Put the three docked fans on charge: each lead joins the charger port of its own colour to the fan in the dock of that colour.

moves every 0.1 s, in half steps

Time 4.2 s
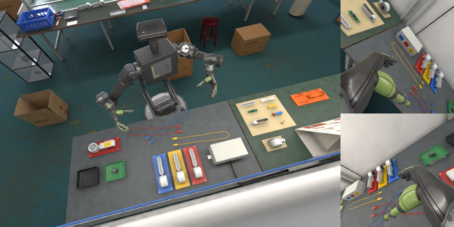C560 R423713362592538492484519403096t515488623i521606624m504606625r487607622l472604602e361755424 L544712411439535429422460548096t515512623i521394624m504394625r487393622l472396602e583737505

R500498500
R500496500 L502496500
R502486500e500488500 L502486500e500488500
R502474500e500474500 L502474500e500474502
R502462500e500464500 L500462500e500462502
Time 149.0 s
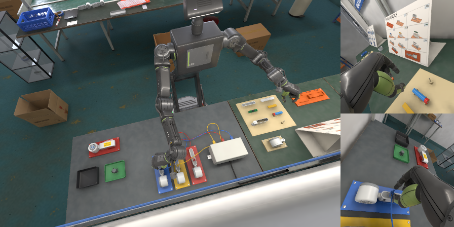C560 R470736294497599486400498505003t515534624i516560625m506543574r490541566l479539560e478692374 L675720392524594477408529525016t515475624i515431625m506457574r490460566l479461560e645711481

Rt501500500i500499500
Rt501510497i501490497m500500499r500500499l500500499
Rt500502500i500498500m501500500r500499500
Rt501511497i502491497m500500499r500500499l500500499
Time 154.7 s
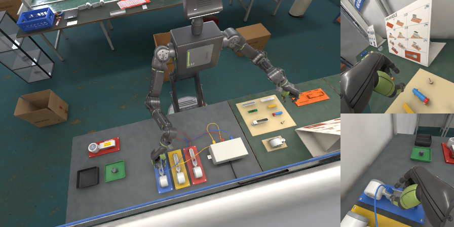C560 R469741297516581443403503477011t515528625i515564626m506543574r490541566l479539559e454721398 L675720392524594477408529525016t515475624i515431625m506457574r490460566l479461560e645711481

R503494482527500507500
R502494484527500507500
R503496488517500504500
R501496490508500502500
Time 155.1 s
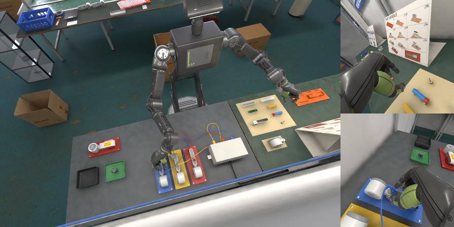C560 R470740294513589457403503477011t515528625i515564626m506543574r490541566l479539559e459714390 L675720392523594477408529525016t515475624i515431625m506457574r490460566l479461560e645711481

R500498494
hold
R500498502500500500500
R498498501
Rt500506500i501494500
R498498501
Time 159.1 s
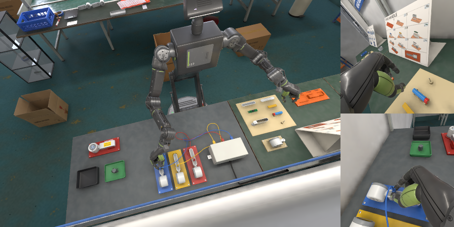C560 R468741296521574436402513483000t517536624i516557625m507545563r490543556l478541551e455721399 L675720392524594477408529525016t515475624i515431625m506457574r490460566l479461560e645711481

R500514502
R501516504
R503514503500500508500
R503514503499500512500
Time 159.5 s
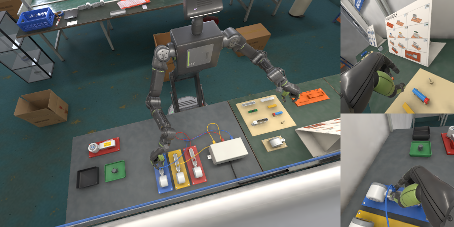C560 R468741296519574435402510483000t518536624i516557625m507545563r490543556l478541551e455722399 L675720392523594477408529525016t515475624i515431625m506457574r490460566l479461560e645711481

R500514502503500495500t499523491e496498499
R496514501508500477500
R498506500503500495500
R505506503498500516500
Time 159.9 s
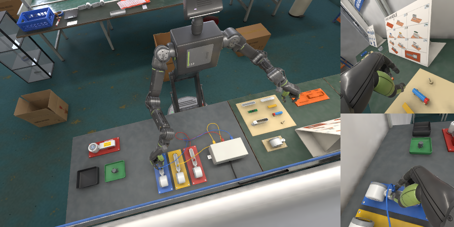C560 R468742296522574436402515484000t517536624i516557625m507545563r490543556l478541551e454722399 L675720392524594477408529525016t515475624i515431625m506457574r490460566l479461560e645711481

R503506503499500504500
R498506500505498481500
R498506500505498487500
R501506502501500504500
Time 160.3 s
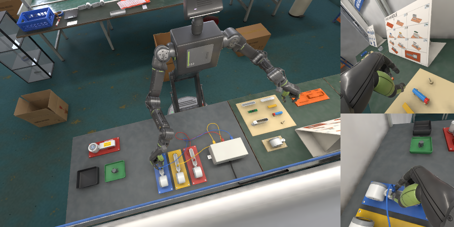C560 R468742296524574437403517483000t516536624i516557625m507545563r490543556l478541551e454722399 L675720392523594477408529525016t515475624i515431625m506457574r490460566l479461560e645711481

R504500501499500510500
R502496500
hold
hold
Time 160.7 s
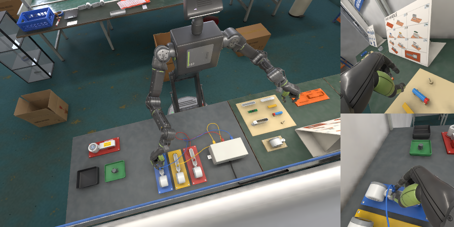C560 R468742296521575437402513483000t516536624i516557625m507545563r490543556l478541551e455722399 L675720392523594477408529525016t515475624i515431625m506457574r490460566l479461560e645711481

hold
Rt500512496i502487495
R500498502t501500500i500499500
Rt500498500i500502500
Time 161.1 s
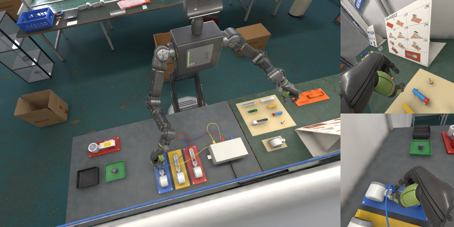C560 R468742296521575437402513483001t516535624i516558625m507545563r490543556l478541551e455722399 L675720392524594477408529525016t515475624i515431625m506457574r490460566l479461560e645711481

Rt500497500i500503500
hold
hold
hold
R497498503m500500502r500499501l500499501
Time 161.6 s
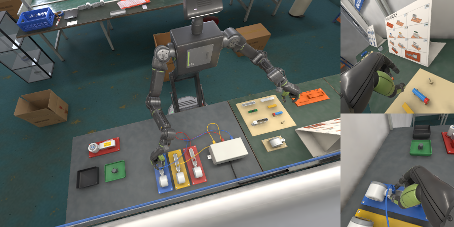C560 R469742296521575437402513483006t515532624i516561625m507545563r490543556l478541551e455722399 L675720392524594477408529525016t515475624i515431625m506457574r490460566l479461560e645711481

R497492503500498502500i500501500r500499504l500499504
R498480500500496508500m500499507l500499503
R500470498499494512500m500500505
R501466496498492514500m500500503r500498504l501498503
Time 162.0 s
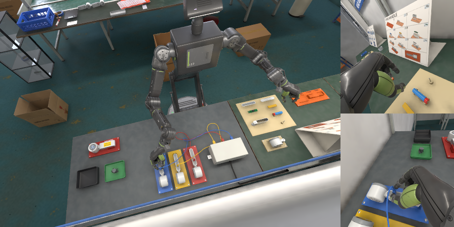C560 R469739296519575437402508481006t516532624i516562625m507544568r490542560l478540554e454721398 L675720392524594477408529525016t515475624i515431625m506457574r490460566l479461560e645711481

R500474498499494512500i499500500m500500502
Rm500500502r500498503l501499503
Rr500500502
Rm500500502r500500502l500500501
Rm499500502l500500501
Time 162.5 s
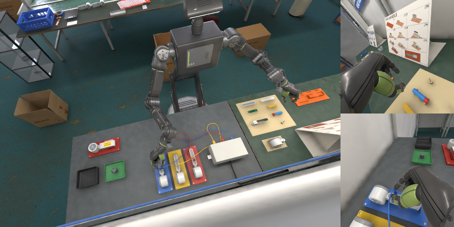C560 R469736296516576437403503478006t516532624i515562625m507544571r490539565l479538558e454720398 L675720392524594477408529525016t515475624i515431625m506457574r490460566l479461560e645711481

R498498501t500504500i501495500m499500503r500501502l500501501
Rr500501501
R495498503t499502500i500498500m500500502
Rt500508498i501491497m500500499r500500499
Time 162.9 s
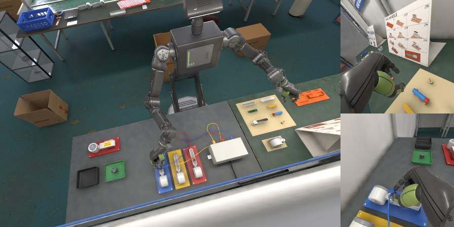C560 R468736296516576437402503478000t515535624i516558625m506544574r490540566l478539559e454720398 L675720392524594477408529525016t515475624i515431625m506457574r490460566l479461560e645711481

Rt500501500i500499500m500500501r500499500
Rt501506498i501493498m500500499r500500499
R500500500t501512495i502487495m500500497r500500497l501500497
R502506500t501514495i502486494
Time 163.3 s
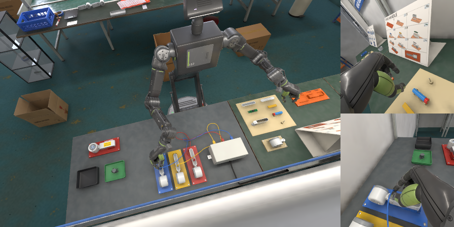C560 R468736295516576437402503478000t516538623i516553624m506544572r490540564l479539557e454720398 L675720392524594477408529525016t515475624i515431625m506457574r490460566l479461560e645711481

R501508502t501512496i502488495m500500497r500500497e496498499
R500512502t501510497i502490496m500500497r500500497l501500498
R500514502t501509497i502491497m500500497l500500498
R499518504t500508497i501492497m500500497r500500497l500500498
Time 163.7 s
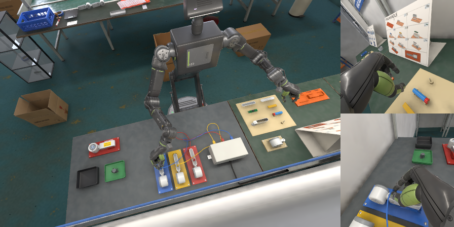C560 R469737296516575436403502478000t516538623i517554625m506544568r490540561l479539555e453720398 L675720392523594477408529525016t515475624i515431625m506457574r490460566l479461560e645711481

R499518504t500507498i501493498m500500497l500500498
R497518503t500506498i501494498m500500497r500501497l500501498
Ri501494498m500500497l500501498
Rt499505498i500495498m500500497
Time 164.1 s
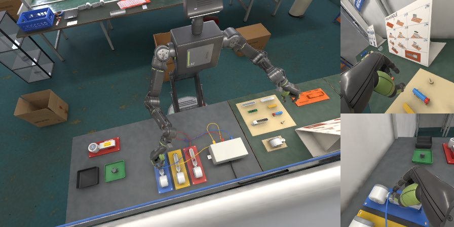C560 R469737296517575436403502478000t516538623i517553625m506544564r490541557l479540552e453720398 L675720392523594477408529525016t515475624i515431625m506457574r490460566l479461560e645711481

Rt499505499m500501498r500501499l500501499
hold
R495520503t500509497i501492497r499502499
R495520505
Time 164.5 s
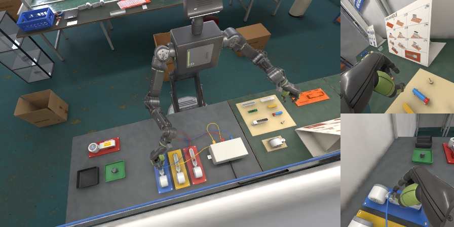C560 R469738296517575436403503478000t516538623i517553624m506545563r490542556l478541551e453720398 L675720392523594477408529525016t515475624i515431625m506457574r490460566l479461560e645711481

R495522505t500508498i501493498
R495526505t500508498
R495528505i501493497
R495528505t500507498i501494498l500501499
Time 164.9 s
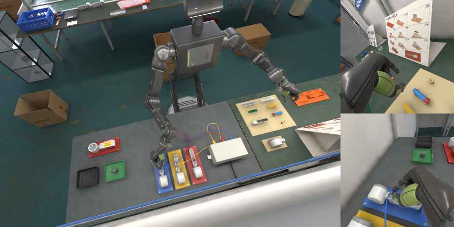C560 R468738296517574435403502478000t516538623i517553624m506545563r490543556l478541551e453721399 L675720392523594477408529525016t515475624i515431625m506457574r490460566l479461560e645711481

Rt499505499i500496499
Rm500500501l501500500
Rr500500501l501499501
Rt496502500i501497499m500499502
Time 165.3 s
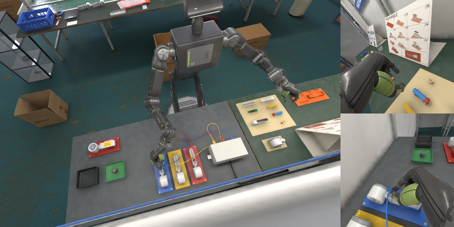C560 R468739296517575435403502478000t520540623i516553625m506545564r490543557l478541551e453721399 L675720392523594477408529525016t515475624i515431625m506457574r490460566l479461560e645711481

Rt495501500i500498499m500499502r500499502l500499502
R498518501t495499500i500500499m500500502
R498508501t494494501i499506501m500500502r500499504l501498503
R498502501t495488501i499512501m500497505l501499505
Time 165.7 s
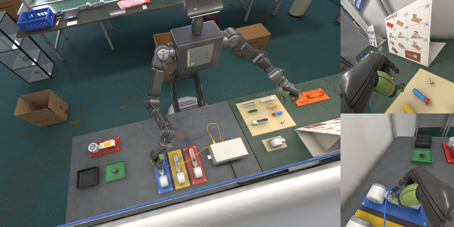C560 R468739296516576437403503478000t517536624i517555625m506544567r490541560l479540554e453721399 L675720392523594477408529525016t515475624i515431625m506457574r490460566l479461560e645711481

R499498504t497488501i498515502m500499504l500500504
R498494508t498489500i499511500m500500503r500500502l500500503
R496494517t499495500i499505500m500500502r500500502
R493494529t500499500m500500502r500500502l500500502
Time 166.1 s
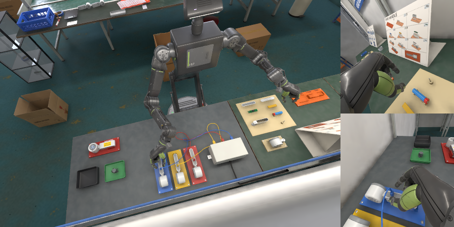C560 R468738299516576437403503478016t515524624i515569626m506543571r490541563l478539558e452721400 L675720392523594477408529525016t515475624i515431625m506457574r490460566l479461560e645711481

R490496541m500500502r500500502
R487498544t500501500m500500502r500500502l501500501
R488498540m500500502
R493498529m500501502r500499501e479502517
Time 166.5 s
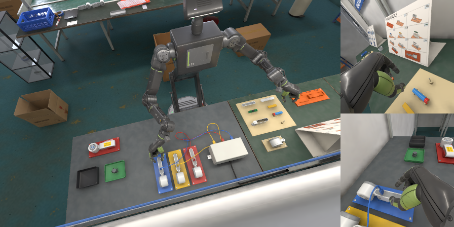C560 R466738307516576437402503478016t515525624i515569626m506543574r490541565l479539560e448724406 L675720392524594477408529525016t515475624i515431625m506457574r490460566l479461560e645711481

Ri500499500r500499501e488498505
hold
hold
hold
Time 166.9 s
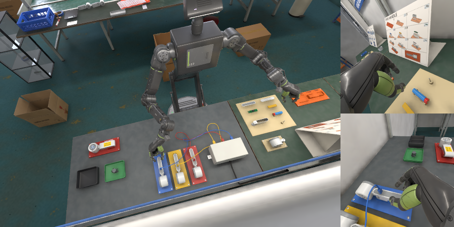C560 R466738308516576437403503478016t515525624i515568626m506544575r490540566l479539560e446724407 L675720392524594477408529525016t515475624i515431625m506457574r490460566l479461560e645711481

R493494521t500489500i500511500
R483488543t500480500i500520500
R474480561
R465470572
